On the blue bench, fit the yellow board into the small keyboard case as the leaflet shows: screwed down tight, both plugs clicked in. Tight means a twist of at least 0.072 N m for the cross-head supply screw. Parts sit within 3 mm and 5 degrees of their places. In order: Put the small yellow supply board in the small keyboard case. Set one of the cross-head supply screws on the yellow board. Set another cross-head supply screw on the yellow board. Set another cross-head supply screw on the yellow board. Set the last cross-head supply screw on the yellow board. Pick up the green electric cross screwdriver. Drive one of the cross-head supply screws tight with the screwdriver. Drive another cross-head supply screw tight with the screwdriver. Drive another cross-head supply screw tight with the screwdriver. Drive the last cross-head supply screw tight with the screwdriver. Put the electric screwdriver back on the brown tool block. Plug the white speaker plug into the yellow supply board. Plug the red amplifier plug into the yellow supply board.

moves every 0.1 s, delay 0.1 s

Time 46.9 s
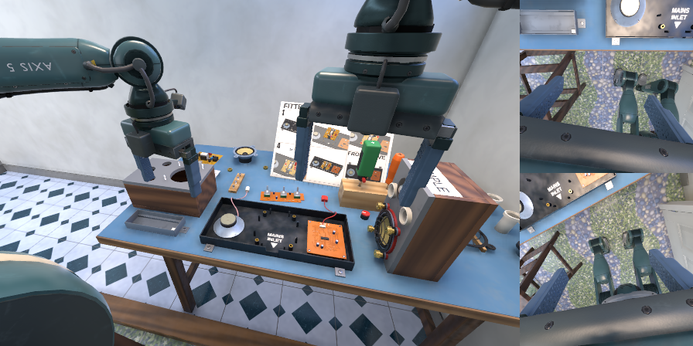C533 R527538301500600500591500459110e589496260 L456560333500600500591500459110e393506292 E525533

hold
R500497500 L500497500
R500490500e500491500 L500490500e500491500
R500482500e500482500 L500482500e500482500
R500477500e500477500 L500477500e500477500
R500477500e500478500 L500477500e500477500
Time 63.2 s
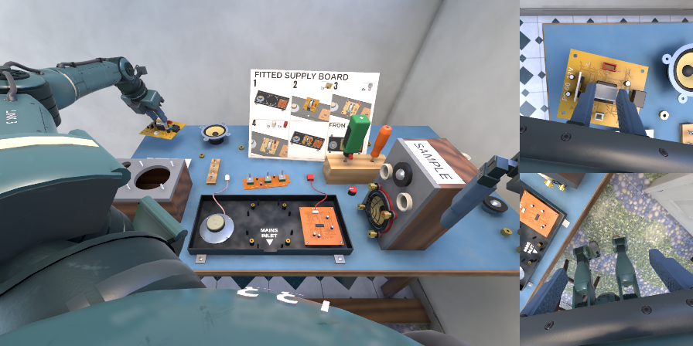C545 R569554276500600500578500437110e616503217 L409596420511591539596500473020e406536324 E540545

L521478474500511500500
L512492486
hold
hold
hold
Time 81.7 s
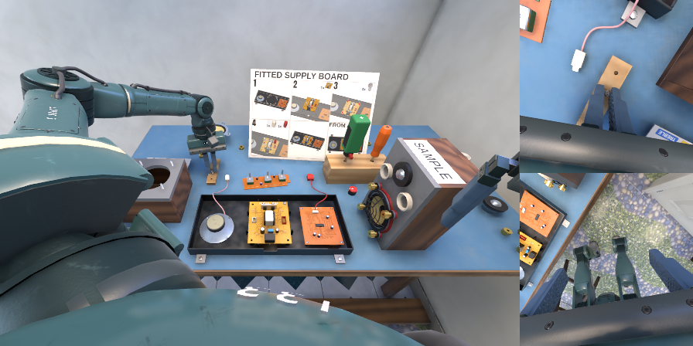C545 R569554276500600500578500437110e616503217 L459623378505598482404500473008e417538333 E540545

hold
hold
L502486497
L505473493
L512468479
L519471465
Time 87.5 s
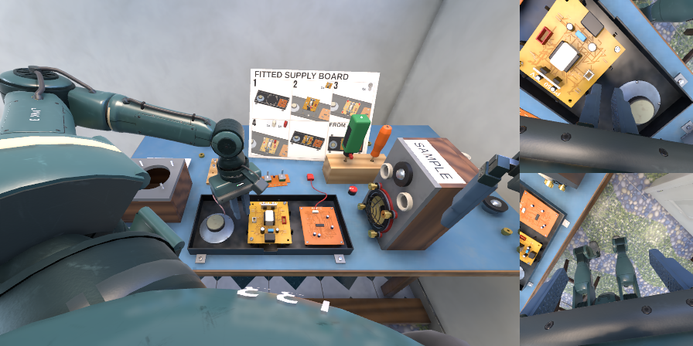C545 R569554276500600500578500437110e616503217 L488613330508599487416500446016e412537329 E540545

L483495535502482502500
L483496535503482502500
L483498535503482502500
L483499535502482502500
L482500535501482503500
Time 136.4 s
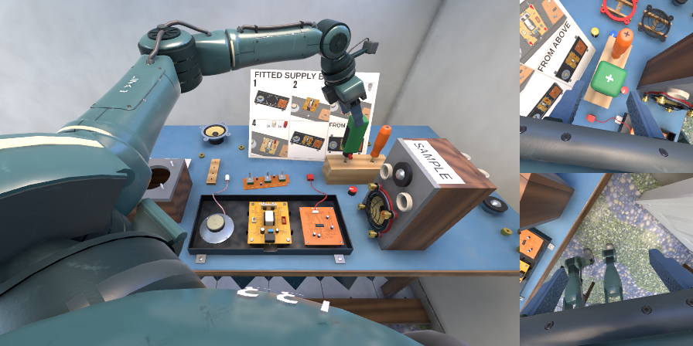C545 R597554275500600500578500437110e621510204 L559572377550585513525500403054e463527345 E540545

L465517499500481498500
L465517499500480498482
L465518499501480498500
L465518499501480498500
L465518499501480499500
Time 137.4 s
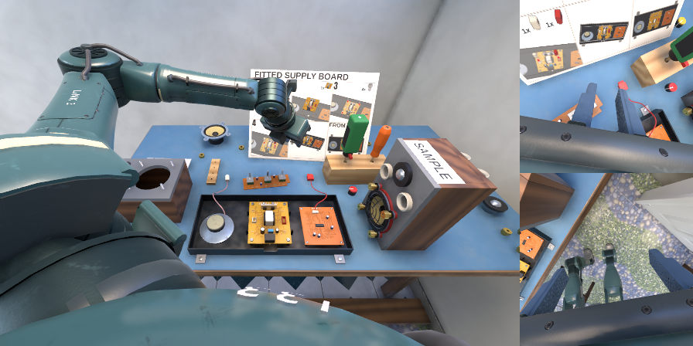C545 R597554275500600500578500437110e621510204 L522590375533581548582500443027e431533340 E540545

L464517499502481499500
L464517498502481499500
L463517498502480499500
L463517497501480500500
L463517497501480500500
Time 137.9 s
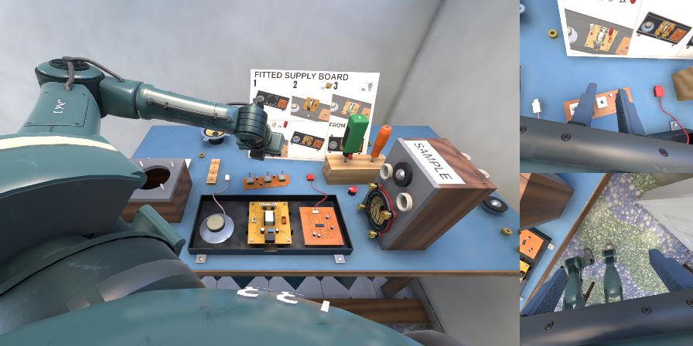C545 R597554275500600500578500437110e621510204 L503599374515579560597500475027e423536336 E540545

L463517497502481500500
L463517497502481500500
L463517497502480500500
L464518497502480500500
L466519496502481501500
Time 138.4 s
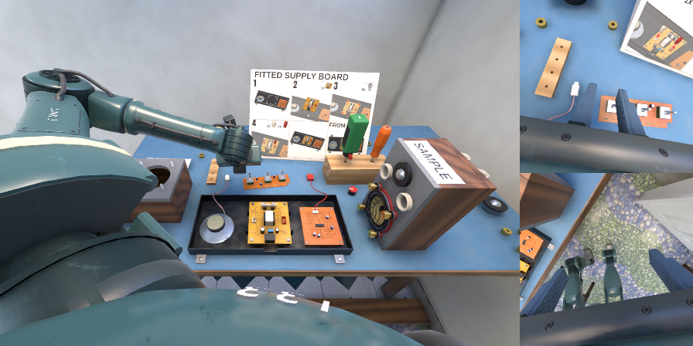C545 R597554275500600500578500437110e621510204 L483608372493577564599500511027e417539333 E540545

L474518497501485501500
L483516498501490500500
L492510500e503499502
Le503497502
hold
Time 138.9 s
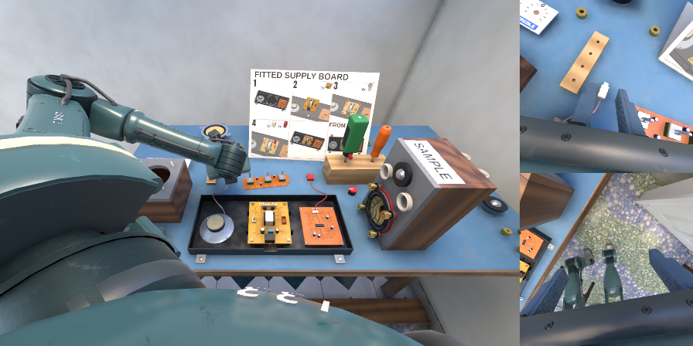C545 R597554275500600500578500437110e621510204 L473616371481575563595499530027e417541332 E540545

hold
L500509500
L499517501
L499519501
L499516501
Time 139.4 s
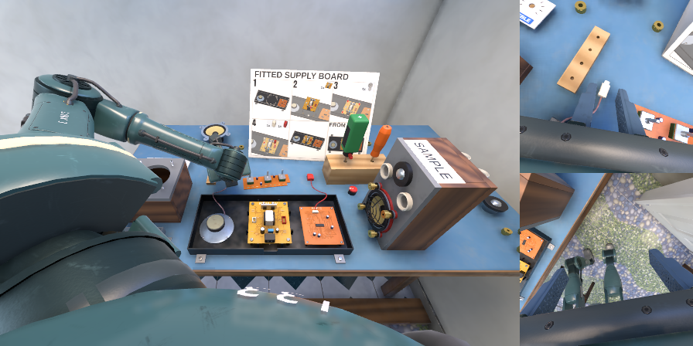C545 R597554275500600500578500437110e621510204 L473620371481575563595500530027e418541333 E540545

L500514500
L500511500
L500507500
hold
hold
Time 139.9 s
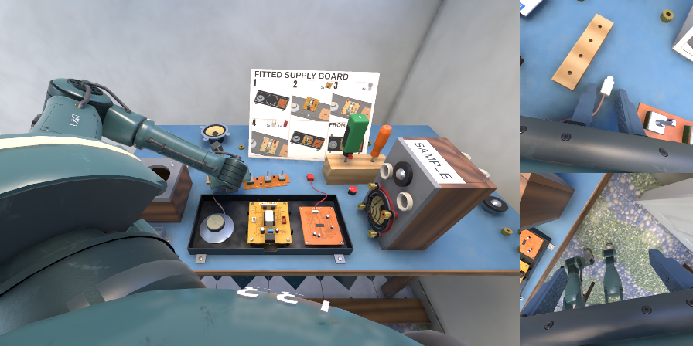C545 R597554275500600500578500437110e621510204 L473626371481575563595500530027e420543334 E540545

L500500500500500500473
hold
hold
hold
hold
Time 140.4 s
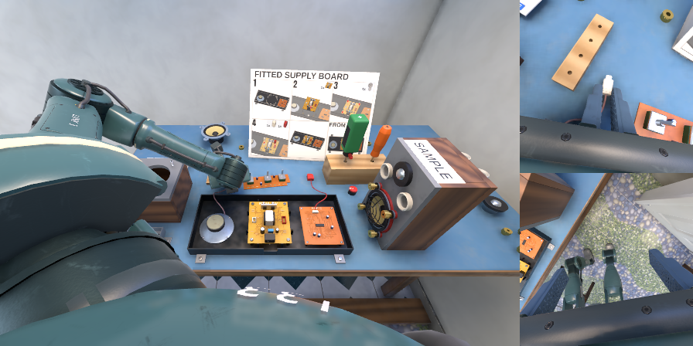C545 R597554275500600500578500437110e621510204 L473626371481575563595500530012e420543334 E540545

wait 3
L501490499498502500500
L502481498495505499500
L504480496492509498500
L506484493489513498500
L508487491488515498500
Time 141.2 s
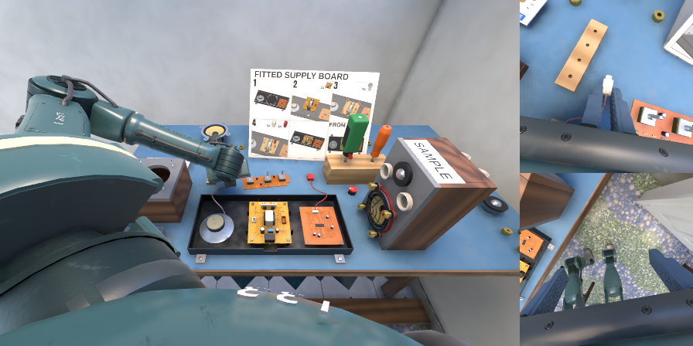C545 R597554275500600500578500437110e621510204 L474620370486580559597500523012e415541331 E540545

L508489490488515498500
L508489489487515499500
L508489488487515500500
L508489488487515501500
L507490488488515502500
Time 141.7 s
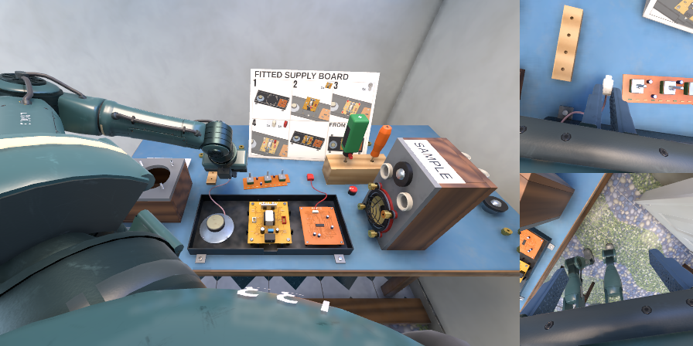C545 R597554275500600500578500437110e621510204 L478613365502591541600500496012e408538326 E540545

L507490488488515503500
L507490488488515503500
L507490487488515504500
L507490487488515504500
L507490487488515505500
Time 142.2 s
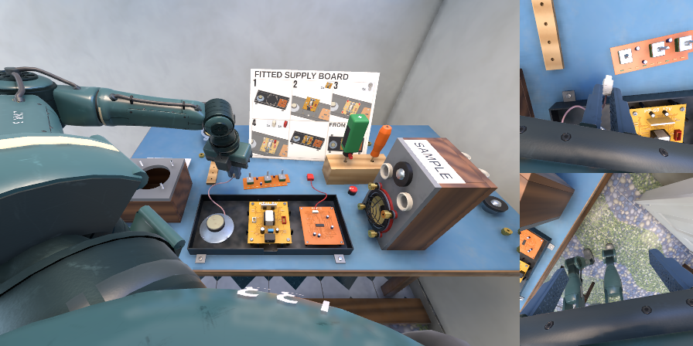C545 R597554275500600500578500437110e621510204 L482608358506598518595500469012e409537326 E540545

L506491486488515506500
L506491486489515507500
L507492486489515507500e518494511
L507493486490515507500e521493512
L506494486490515508500
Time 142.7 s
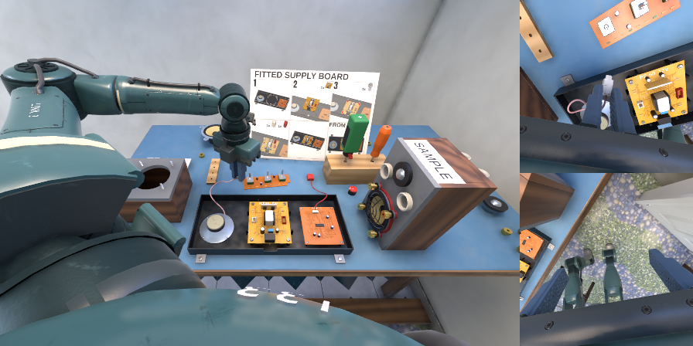C545 R597554275500600500578500437110e621510204 L485603351498600496583500444012e416535332 E540545

L506495486491514509500
L507496485491514509500
L506498485491515509500
L506500486492515510500
L506501487493515510500
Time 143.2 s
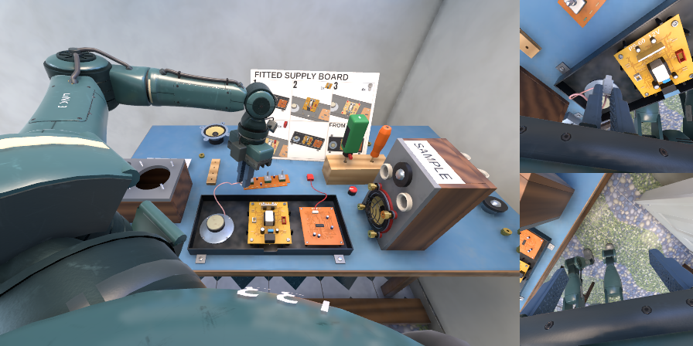C545 R597554275500600500578500437110e621510204 L489601343479596482564500424012e428533339 E540545

L506502487493515511500
L506503487494515511500
L506505488494515511500
L505506489495514511500
L505506489496514512500e533502505
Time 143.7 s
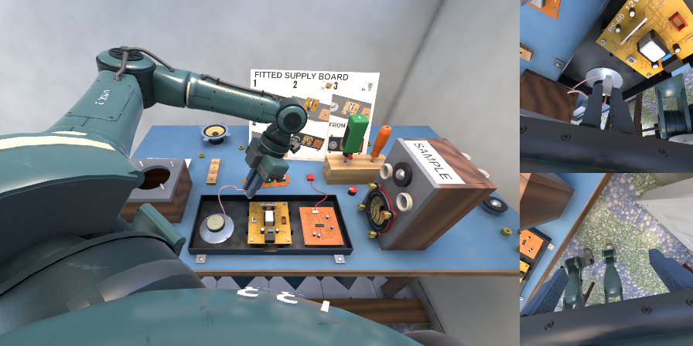C545 R597554275500600500578500437110e621510204 L492602336456587480541500409012e444534344 E540545

Re500500500 L505505490497515512500e537498503
L505505490497515512500e540494501
L506506491498515512500e540496499
L506506492498515512500e540498497
L504508494499512510500e533499496
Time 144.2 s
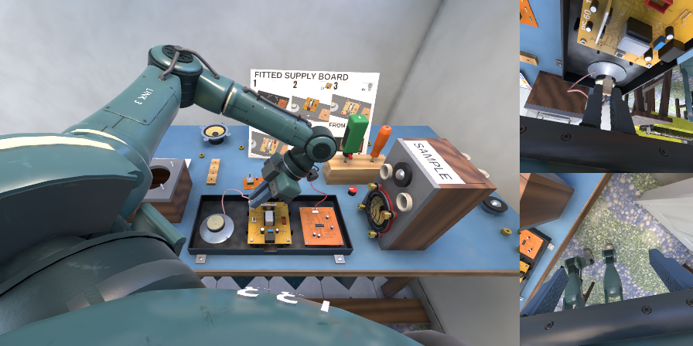C545 R597554275500600500578500437110e621510204 L495605331433574490515500401012e464534345 E540545

L502510496500508507500e525502496
L501507498500504503500
hold
hold
L500507500500500501500
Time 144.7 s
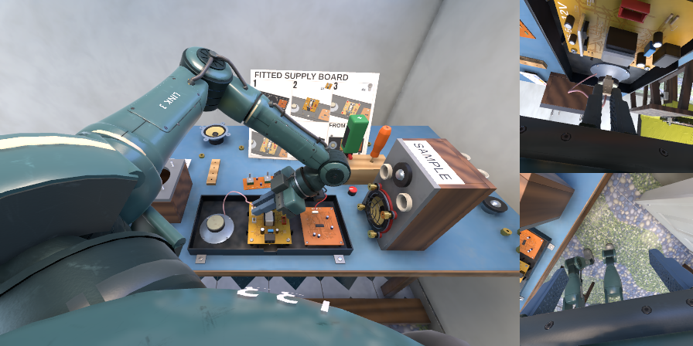C545 R597554275500600500578500437110e621510204 L496609329425566499502500400012e475534344 E540545

L501514500
L500517500
L500514500
L500512500
L501512500
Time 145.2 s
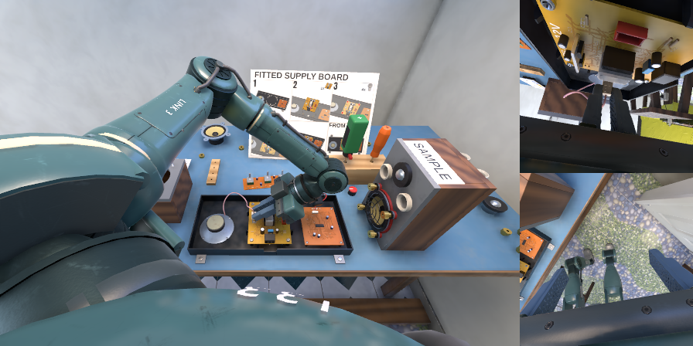C545 R597554275500600500578500437110e621510204 L496615329424565498502500400012e477538343 E540545

L500515500
L500517500
L500515500
hold
hold
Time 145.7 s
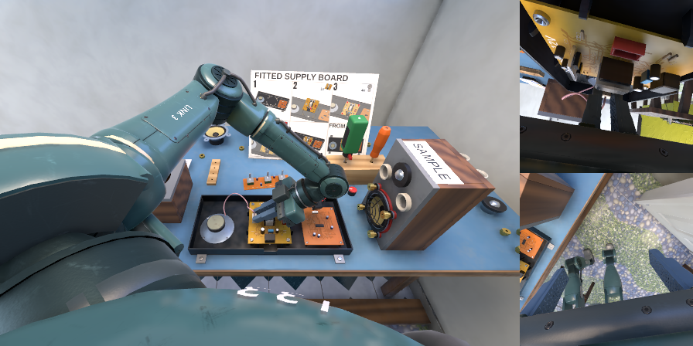C545 R597554275500600500578500437110e621510205 L497617330422563499502500400012e479541344 E540545

L499509500
L500506500
L500502500
L500499500
hold
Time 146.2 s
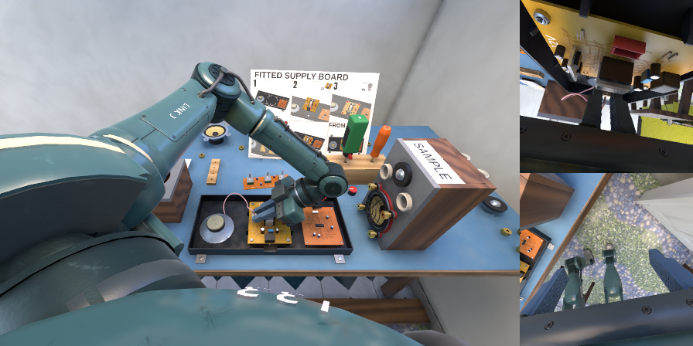C545 R597554275500600500578500437110e621510204 L497617329424564499502500400012e478540343 E540545

hold
hold
hold
L500499500500500500511
L500500500
hold
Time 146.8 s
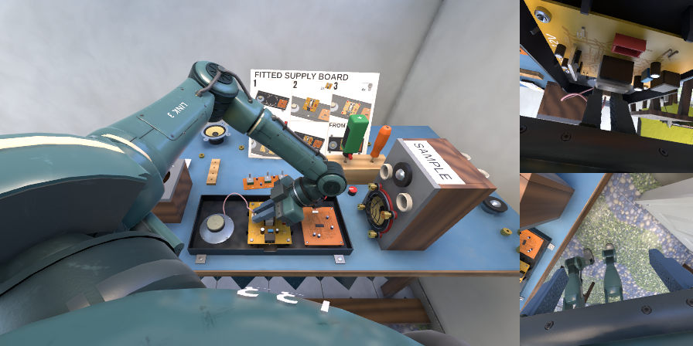C545 R597554275500600500578500437110e621510204 L496617329424565499502500400016e477540343 E540545

hold
hold
L509490500
L518480500500499499500e510488498
L520481502500495494500
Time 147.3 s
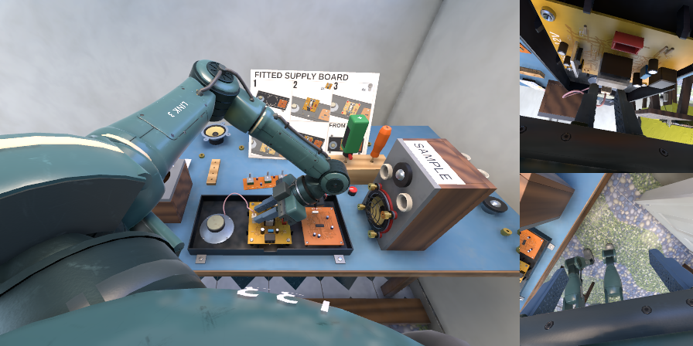C545 R597554275500600500578500437110e621510204 L499614329425566498502500400023e478539343 E540545

L516489503501490490500
L514495506501487487500
L514497508502486486500
L514498510503486486500
L514499510503486487506
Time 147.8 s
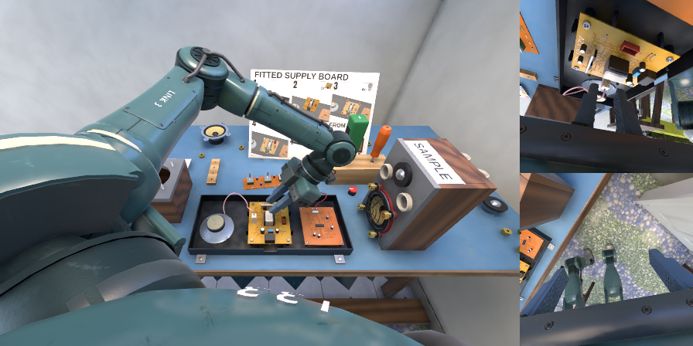C545 R597554275500600500578500437110e621510204 L507609332441579487522500402023e473534344 E540545

L514499511504487487500
L514499512505487487506
L514500513505487487500
L514500513506486487500e484497501
L513500513507486488500e486494500
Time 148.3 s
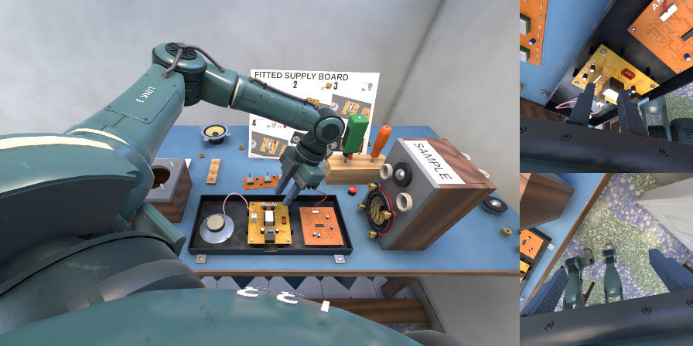C545 R597554275500600500578500437110e621510204 L515609338465592482545500411031e464533345 E540545

L514500513507487488500
L514500514507487488500
L514500515508487488500
L513501515509486489500
L513502514510486490500
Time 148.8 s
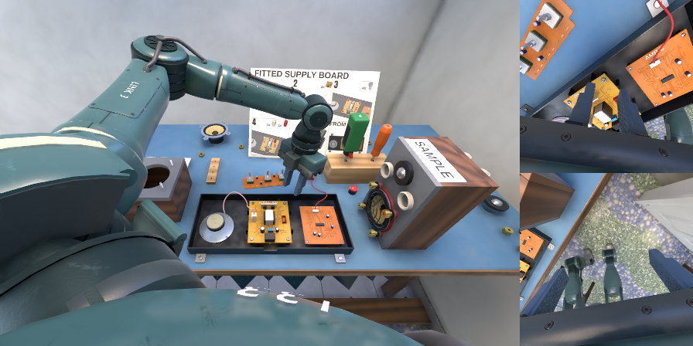C545 R597553275500600500578500437110e621509204 L522607346489599490565500424031e457530345 E540545

L514502515510487491500
L513502515510487491500
L513502515511487491500
L512502515511487491500
L513502515512487492500
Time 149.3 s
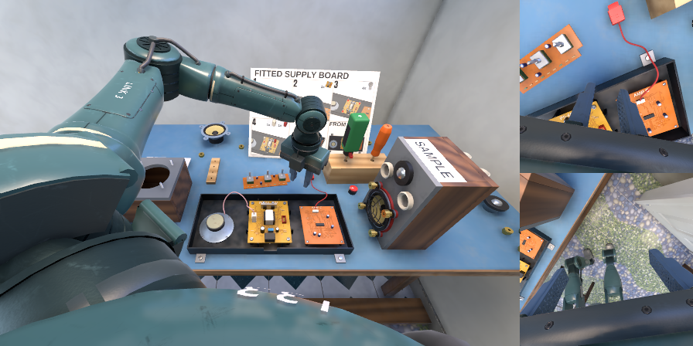C545 R597553275500600500578500437110e621510204 L529608354506599509582500443031e454531345 E540545

L512502516512486493500
L512503516512486494500e509498501
L511503516513487494500
L511503515513487494500
L510504515513486495500
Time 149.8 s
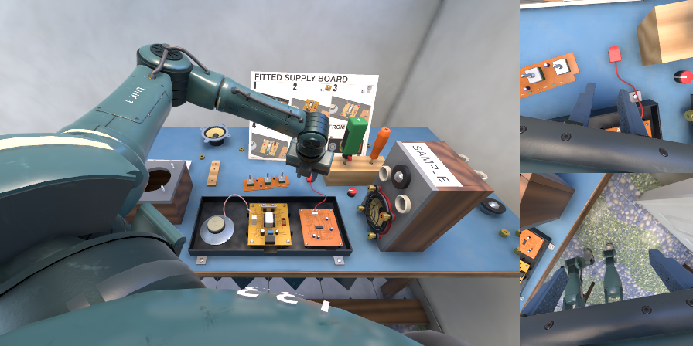C545 R597556275500600500578500437110e621510204 L535612362512593533594500465031e458533345 E540545

L511502516513486496500
L510502516514486497500
L510503515514487498500
L509504514514487498500e526506497
L506507511511489498500
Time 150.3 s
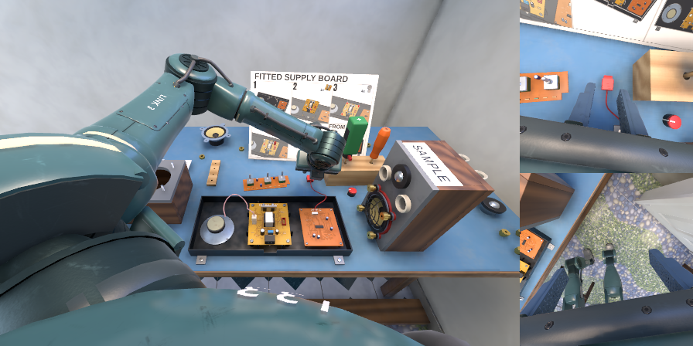C545 R597555275500600500578500437110e621510204 L540614371506582557599500489031e468537345 E540545

L504508507508492499500
L501505503
hold
L500500500
hold
L500502500
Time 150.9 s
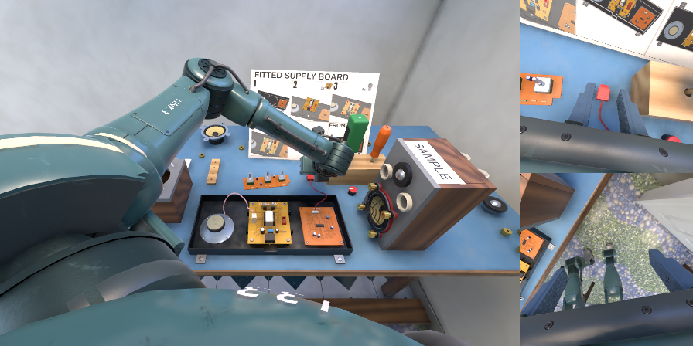C545 R597554275500600500578500437110e621510204 L541615373501576565600500499031e475538344 E540545

L500510500
L500518501
L500521501
L500518500
L500515500
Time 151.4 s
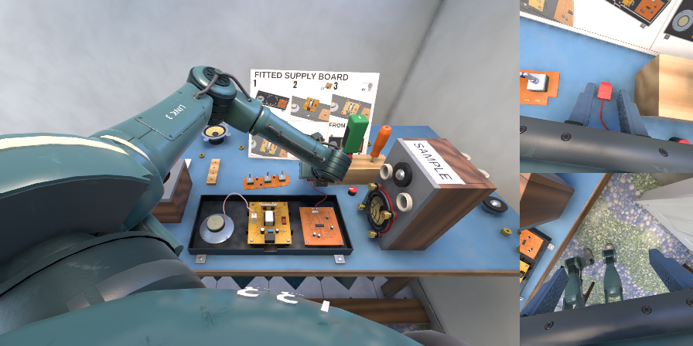C545 R597554275500600500578500437110e621510204 L542621373501576565600500499031e476542343 E540545

L500512500e507506498
L500508500
L500503499500500500500
hold
L500501500500500500469
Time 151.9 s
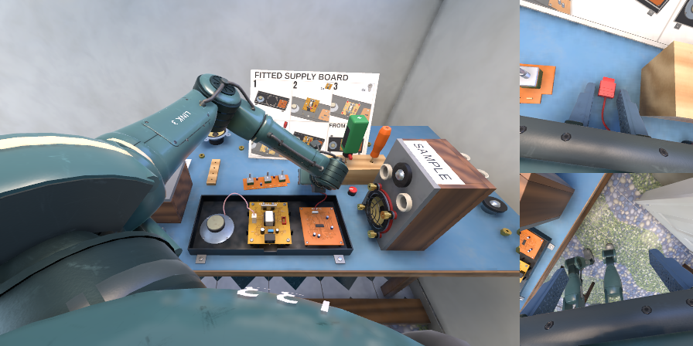C545 R597554275500600500578500437110e621510204 L542626374501576566600500499031e478545343 E540545

hold
hold
hold
hold
hold
L500492499498502501500
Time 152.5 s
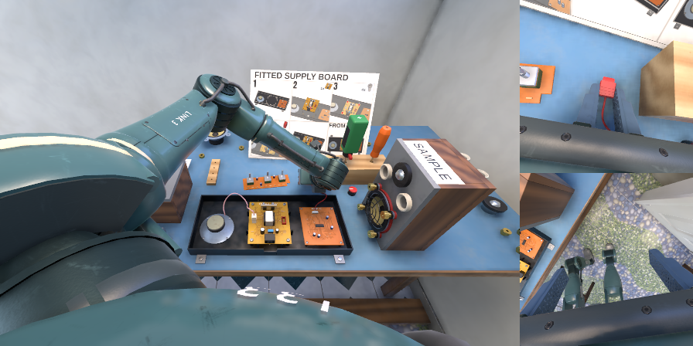C545 R597554275500600500578500437110e621510204 L542626374501575566600500499020e478545343 E540545

L499483498495504501500
L499480495492508501500
L498484492488511501500
L498487490487513502500
L497487489487513502500
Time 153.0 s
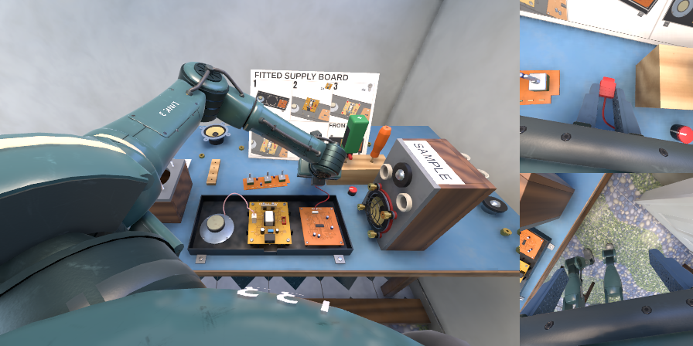C545 R597554275500600500578500437110e621510204 L541619371506582556599500488020e471539344 E540545

L497488488487513503500
Re500501500 L496489487486513504500e487487501
L495489487487513505500
L494489487487513505500
L494489486488513506500
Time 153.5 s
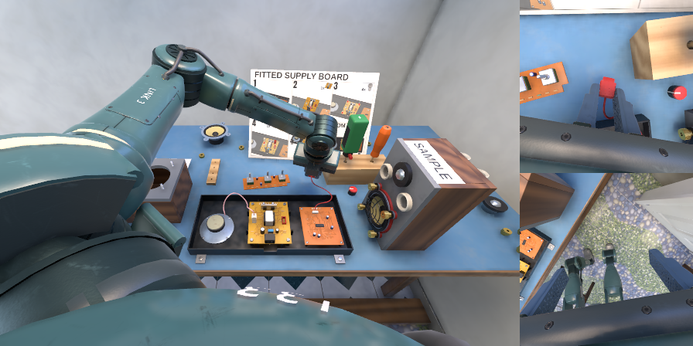C545 R597554275500600500578500437110e621510204 L539613365512594533594500465020e463533345 E540545

L494489487488513506500
L494489486488514507500
L493489485488514508500
L493489485489513508500
L492490485490513509500
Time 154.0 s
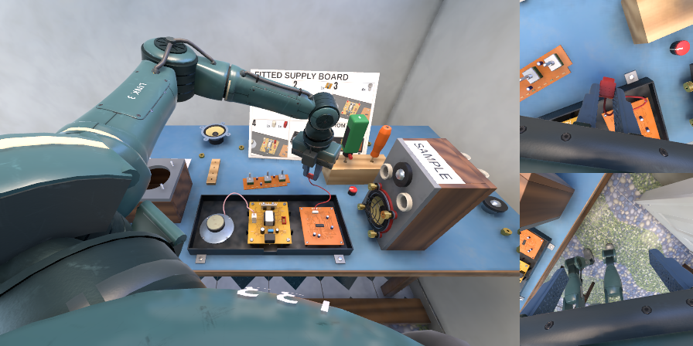C545 R597554275500600500578500437110e621510204 L536607357506599509582500443020e461531345 E540545

L491491485490513509500
L491492485490513510500
L490494485491513510500
L490495484491513510500e514497499
L489496484492513511500
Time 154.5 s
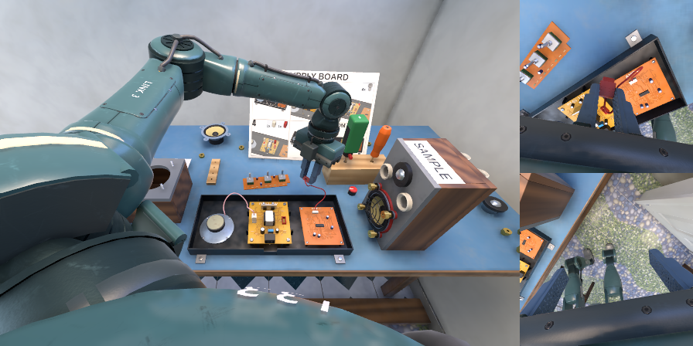C545 R597554275500600500578500437110e621510204 L532602349490599491566500425020e465530345 E540545

L489497485493514511500
L489501485493513512500
L489502485493513512500
L489503486494513513500
L489504486495513513500
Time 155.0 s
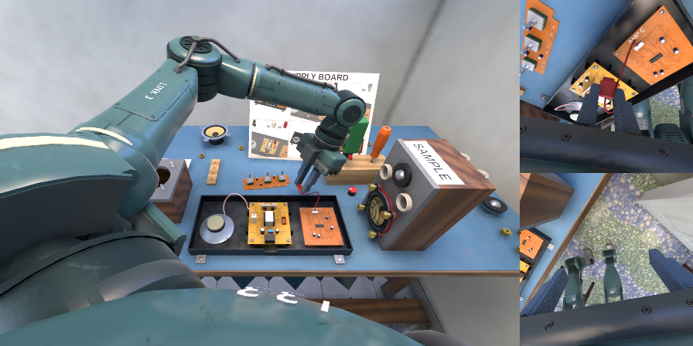C545 R597555275500600500578500437110e621510204 L526602341467593482546500411020e472530344 E540545

L490506487495513513500
L490506488496513513500
L490506488497513513500
L490506488497514513500e522504493
L491506489498513513500
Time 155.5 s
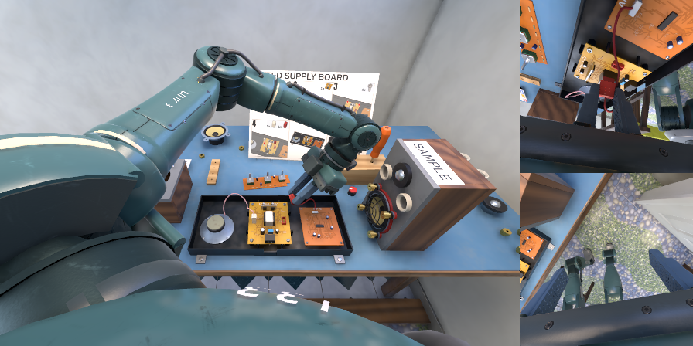C545 R597555275500600500578500437110e621510204 L521605334442580486523500403020e482534342 E540545

L492506491499512513500
L493508493499510510500
L495510495499508507500
L498507498500504504500
hold
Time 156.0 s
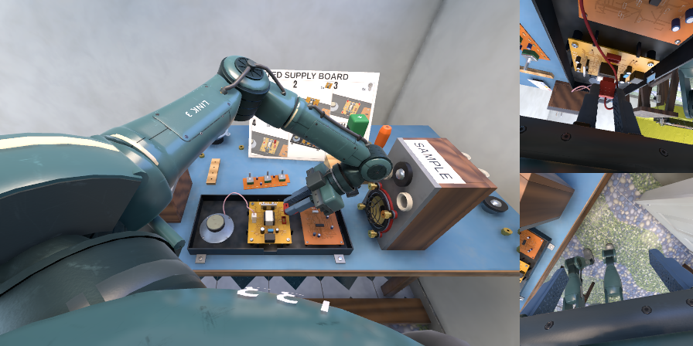C545 R597554275500600500578500437110e621510204 L517608329426567498503499400020e492537339 E540545

L500500500500500500500
hold
L500502500
L500508500
L500515499499500499500
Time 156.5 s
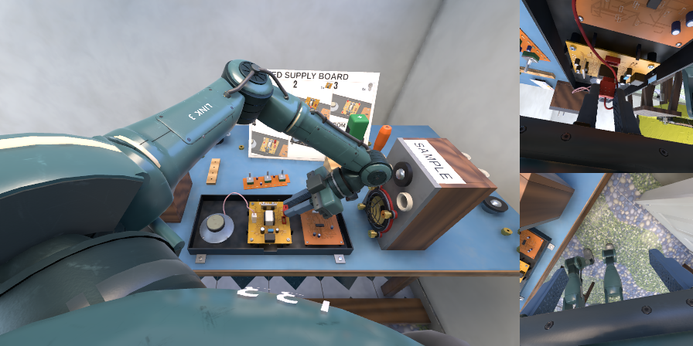C545 R597554275500600500578500437110e621510204 L517610329425566499502500400020e492537338 E540545

L500516499
L500514500500501499500
L500512500
L500512500
L500514500
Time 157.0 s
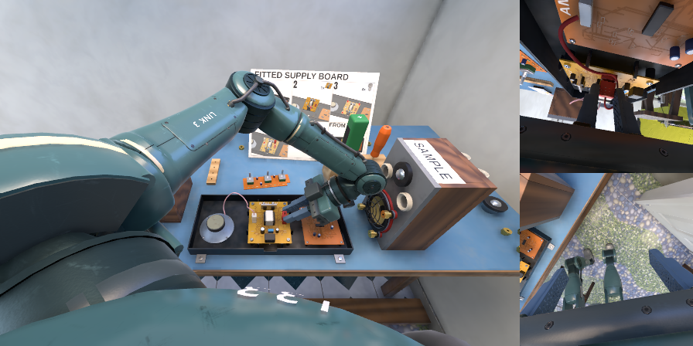C545 R597554275500600500578500437110e621510204 L516616329425566499501499400020e493542338 E540545

L500515500
hold
L500516500
hold
L500515500
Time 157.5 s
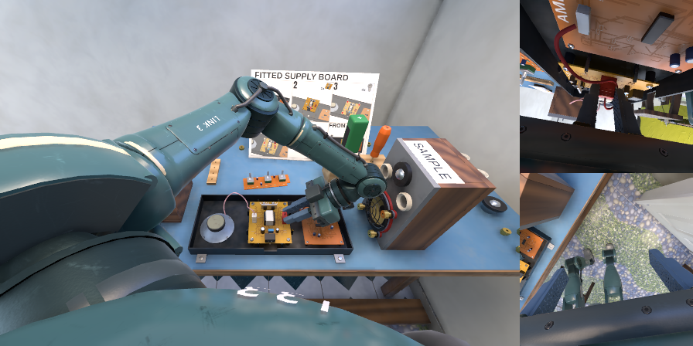C545 R597554275500600500578500437110e621510205 L517617330423564499501500400020e495544337 E540545

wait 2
L500510500
L500506500
L500503500
L500500500
L500499500
